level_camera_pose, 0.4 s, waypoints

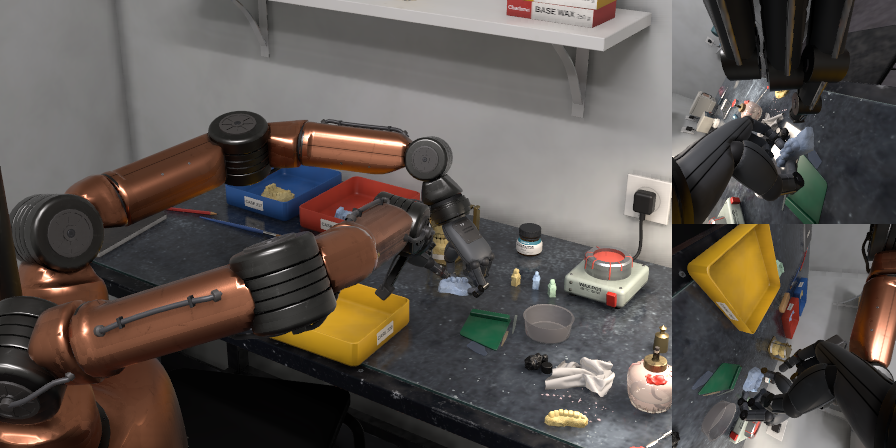R 130 712 1371, 63 71 31, -45 0 89, 23, tips 13 15 104, 12 64 106, 5 36 62, -8 34 55. L 185 780 1414, -2 100 9, -64 -8 76, 11, tips 14 -23 91, 15 -54 92, 6 -38 52, -9 -36 47. Camera 881, -1 42 91, 100 2 0
R533678593563571531455500589023t500500500i500500500m500500500r500500500 L546695604498600509436492576011t500500500i500500500m500500500r500500500

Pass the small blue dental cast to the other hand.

R536689599563570533454499589023m499500500r500499500 L546695603497600509436491576000t501489496i502513494
